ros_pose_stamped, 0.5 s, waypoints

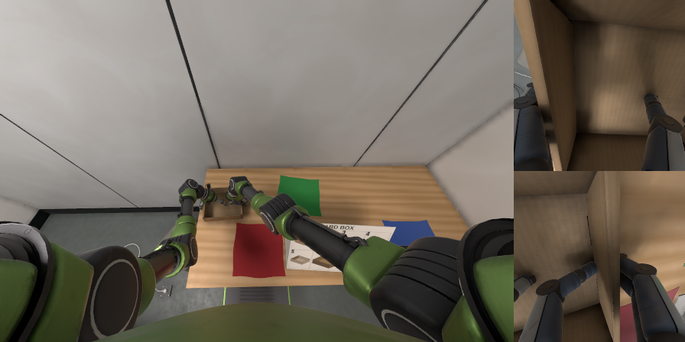R 521 89 18, 2 -29 -96, 7 -96 29, 3, tips 0 -11 141, 12 10 145, -12 10 146. L 509 257 14, 0 -2 -100, 7 -100 2, 126, tips 0 75 145, 12 -75 146, -12 -75 146. Base. Camera 99 -1 980, 56 0 -83, -1 -100 0
right_pose: {position: {x: 0.5210, y: 0.0890, z: 0.0180}, orientation: {x: 0.989, y: 0.037, z: 0.005, w: 0.145}}
right_gripper: {position: 0.0031}
right_thumb: {thumb_x: 0.0000, thumb_y: -0.0105, thumb_z: 0.1410}
right_index: {index_x: 0.0115, index_y: 0.0096, index_z: 0.1455}
right_middle: {middle_x: -0.0115, middle_y: 0.0097, middle_z: 0.1457}
left_pose: {position: {x: 0.5091, y: 0.2566, z: 0.0143}, orientation: {x: 0.999, y: 0.036, z: 0.001, w: 0.008}}
left_gripper: {position: 0.1261}
left_thumb: {thumb_x: 0.0000, thumb_y: 0.0753, thumb_z: 0.1453}
left_index: {index_x: 0.0115, index_y: -0.0748, index_z: 0.1460}
left_middle: {middle_x: -0.0115, middle_y: -0.0749, middle_z: 0.1462}
base: {forward: 0.0000, left: 0.0000, turn_left: 0.000}

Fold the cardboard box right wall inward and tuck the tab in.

right_pose: {position: {x: 0.5212, y: 0.0869, z: 0.0168}, orientation: {x: 0.997, y: 0.037, z: 0.001, w: 0.070}}
right_gripper: {position: 0.0000}
right_thumb: {thumb_x: 0.0000, thumb_y: 0.0001, thumb_z: 0.1368}
right_index: {index_x: 0.0115, index_y: -0.0064, index_z: 0.1385}
right_middle: {middle_x: -0.0115, middle_y: -0.0052, middle_z: 0.1388}
left_pose: {position: {x: 0.5066, y: 0.2560, z: 0.0041}, orientation: {x: 0.999, y: 0.035, z: -0.004, w: 0.007}}
left_gripper: {position: 0.1181}
left_thumb: {thumb_x: 0.0000, thumb_y: 0.0715, thumb_z: 0.1473}
left_index: {index_x: 0.0115, index_y: -0.0697, index_z: 0.1480}
left_middle: {middle_x: -0.0115, middle_y: -0.0728, middle_z: 0.1473}
base: {forward: -0.0001, left: 0.0000, turn_left: 0.000}
